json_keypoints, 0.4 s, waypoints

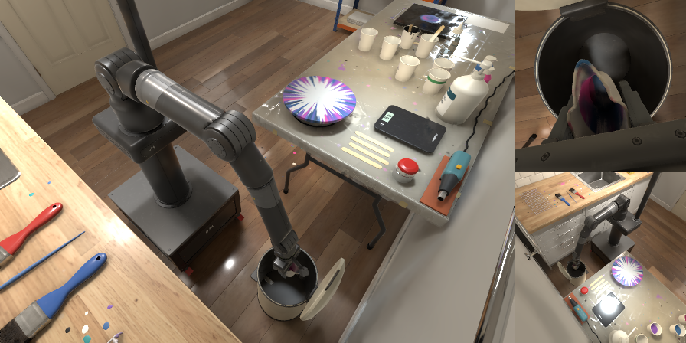R 700 29 413, 16 1 -99, 4 -100 -1, 54. Camera 827 -291 1457, -40 46 -80, 77 64 -1
{"arm": {"points": [680.0, 27.8, 531.2, 698.2, 66.1, 413.1, 701.1, -7.6, 412.6]}}

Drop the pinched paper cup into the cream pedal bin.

{"arm": {"points": [679.4, 28.3, 476.5, 698.3, 65.3, 358.4, 701.2, -5.4, 358.0]}}
